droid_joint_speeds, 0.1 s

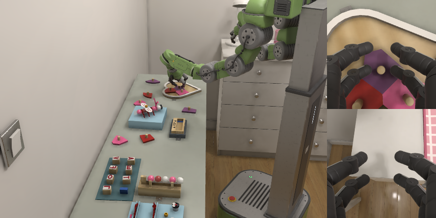R joints 35 -10 68 67 20 -105 140, 507 -559 213, 37 -53 -77, -82 -57 0, 35, tips 18 -26 146, 18 26 146, -18 26 147, -18 -26 147. L joints -9 25 26 47 68 -105 49, 622 -30 48, 7 -58 -81, -99 -11 0, 22, tips 18 19 147, 18 -19 147, -18 -22 147, -18 21 147. Torso joints 658. Base. Camera -505 1657 899, 53 -72 -45, -80 -59 -1

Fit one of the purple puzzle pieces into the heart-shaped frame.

[0.00, -0.01, 0.01, 0.01, 0.00, -0.01, 0.00, 0.72, 0.000, 0.000, 0.000, 0.000, 0.000, 0.000, 0.000, 0.000, 0.000, 0.000, 0.000, 0.000, 0.13, -0.54, 0.69, 0.37, 0.45, -0.79, 0.54, 0.73, 0.000, 0.040, 0.000, 0.000, -0.040, 0.000, 0.000, -0.034, 0.001, 0.000, 0.025, 0.001, 0.000, 0.000, 0.000, 0.00]
